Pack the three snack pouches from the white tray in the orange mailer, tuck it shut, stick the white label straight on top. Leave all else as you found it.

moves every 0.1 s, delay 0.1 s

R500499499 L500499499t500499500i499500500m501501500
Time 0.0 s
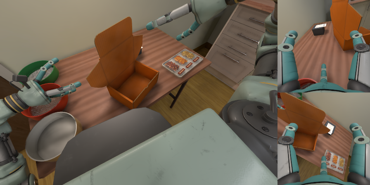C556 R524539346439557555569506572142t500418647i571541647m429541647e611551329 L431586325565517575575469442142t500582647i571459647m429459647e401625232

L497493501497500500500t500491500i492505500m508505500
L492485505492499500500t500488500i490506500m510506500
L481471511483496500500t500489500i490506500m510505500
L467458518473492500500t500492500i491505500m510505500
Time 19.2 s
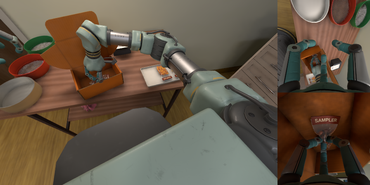C556 R445615351480598495470489405007t500490647i510508647m491505647e527567349 L388560334486594532428469561051t500534647i529483647m471483646e371535257

hold
hold
hold
Rt500506497i493494496m507496496
R502498500t500495499i502499498m498502499
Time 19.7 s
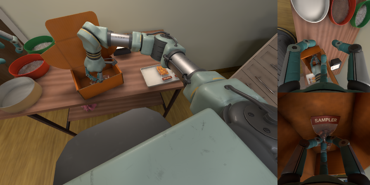C556 R445616351480598495470489405007t500490647i511508647m491505647e527568349 L388560334486594532428469561051t500534647i529483647m471483646e371535257

Rt500478501i517508500m482511501
R502497500t500473500i526514500m472517501
R502497500t500474499i525514500m475515500
R503496499t500485499i515508499
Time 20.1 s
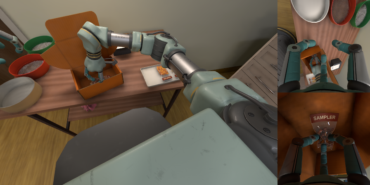C556 R446616351480598495470489405050t500467648i528517647m472516648e527567349 L388560334486594532428469561051t500534647i529483647m471483646e371535257

R503494499
R503492499
R503488500
R503483500
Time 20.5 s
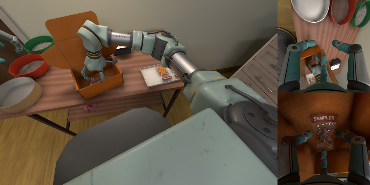C556 R446614351480598495470489405072t500456647i538522646m462522646e528566349 L388560334486594532428469561051t500534647i529483647m471483646e371535257

R502470500
R503457500500501500500
R511442502500505500500
R524435504500510500500
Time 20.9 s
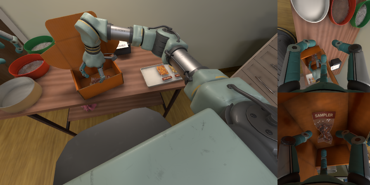C556 R447605351480598496470489405072t500456647i539522646m462522646e528559350 L388560334486594532428469561051t500534647i529483647m471483646e371535257

R546445508501520500500
R566463511501528499500
R580480515502535499500
R586490516502538499500e574504502 Le501502503
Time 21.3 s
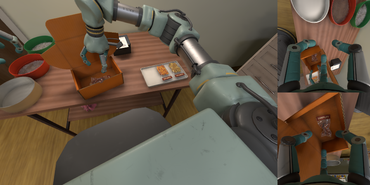C556 R461589354480598501450490414072t500456647i539522646m462522646e544551353 L388560334486594532428469561051t500534647i529483647m471483646e372535257

R588496517502539500500
R588502516501539501500
R587509516502539501500
R586514516502539502500
